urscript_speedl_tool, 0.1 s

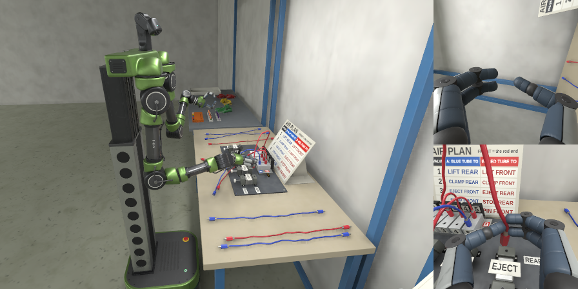R 221 652 1245, 95 23 22, 24 -9 -97, 0, tips 0 -8 128, 12 8 130, -12 10 130. L -6 443 1867, 97 -21 -6, 22 97 5, 24, tips 0 21 129, 12 -20 130, -12 -20 130. Base. Camera 804, 0 40 91, 100 0 0

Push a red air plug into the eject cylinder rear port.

speedl(in_tool([-0.043, -0.008, 0.015, -0.05, 0.15, -0.12]), a=5) # right
rq_move(254) # right
set_thumb([0.000, 0.000, 0.000]) # right
set_index([0.000, 0.000, 0.000]) # right
set_middle([0.000, 0.000, 0.000]) # right
speedl(in_tool([0.000, 0.000, 0.000, 0.00, 0.00, 0.00]), a=5) # left
rq_move(207) # left
set_thumb([0.000, 0.000, 0.000]) # left
set_index([0.000, 0.000, 0.000]) # left
set_middle([0.000, 0.000, 0.000]) # left
set_base([0.000, 0.000, 0.00])
